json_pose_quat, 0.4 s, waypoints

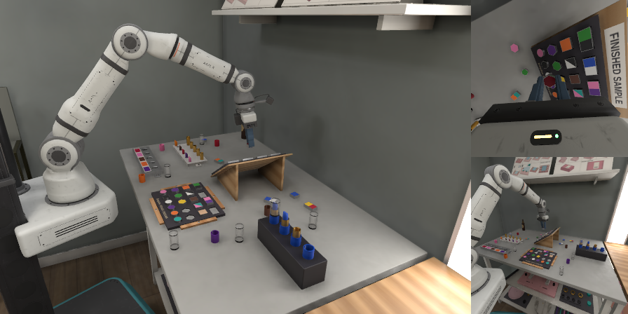R 608 -299 144, 12 -8 -99, -56 -83 0, 23. Base. Camera -196 -1058 567, 63 66 -40, 72 -69 1
{"arm": {"position": [0.608, -0.299, 0.144], "rotation": [0.023, 0.953, -0.295, 0.069], "gripper": 0.023}, "base": [0.000, 0.000, 0.000]}

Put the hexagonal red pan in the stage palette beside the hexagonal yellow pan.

{"arm": {"position": [0.455, -0.276, 0.130], "rotation": [0.024, 0.933, -0.352, 0.064], "gripper": 0.020}, "base": [0.000, 0.000, -0.001]}
